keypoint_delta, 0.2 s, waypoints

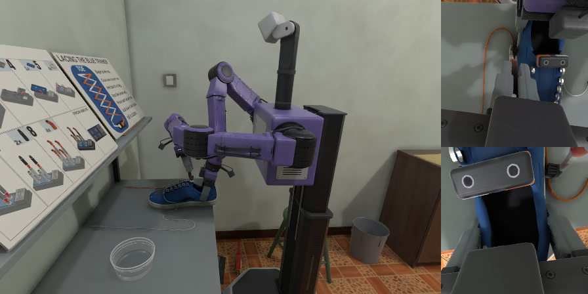R -63 525 926, -28 96 -2, -5 1 100, 73. L -132 427 978, 28 96 -3, -9 -1 -100, 9. Base. Camera 567, 1 31 95, 100 -2 0

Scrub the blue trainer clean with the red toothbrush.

R498506501500501514505499494 L482496501464507503462508485 B500500500
